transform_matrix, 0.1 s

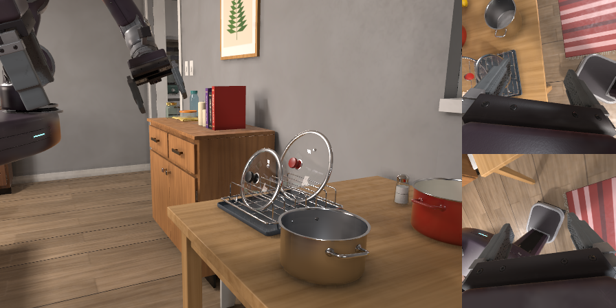R 320 -159 350, 12 37 -92, 46 -85 -28, 94. L 369 232 311, 44 -45 -78, -89 -31 -32, 94. Base. Camera 662 -657 361, -14 97 -19, 99 14 0
right matrix: 0.881 0.457 0.125 0.320 0.386 -0.846 0.368 -0.159 0.274 -0.276 -0.921 0.350; gripper: 0.094
left matrix: 0.098 -0.893 0.439 0.369 -0.835 -0.313 -0.452 0.232 0.542 -0.322 -0.776 0.311; gripper: 0.094
base: 0.000 0.000 0.000

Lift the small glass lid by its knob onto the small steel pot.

right matrix: 0.880 0.458 0.129 0.316 0.387 -0.847 0.364 -0.155 0.276 -0.270 -0.922 0.351
left matrix: 0.095 -0.891 0.443 0.364 -0.832 -0.315 -0.456 0.236 0.546 -0.326 -0.772 0.312
